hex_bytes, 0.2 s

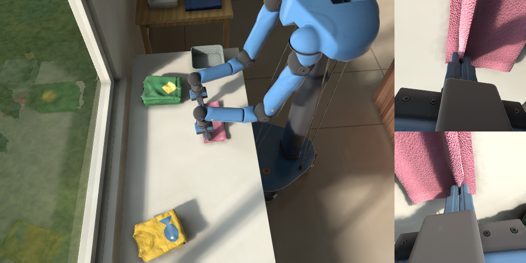R -53 1639 1315, 13 99 2, -98 13 -13, 4. L -23 1641 1084, 13 99 2, 98 -13 13, 6. Base. Camera 1676, -4 83 56, 100 5 0

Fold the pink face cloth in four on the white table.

8058278408108107FEFFF7FE7DA8427E0809802ED5800800800
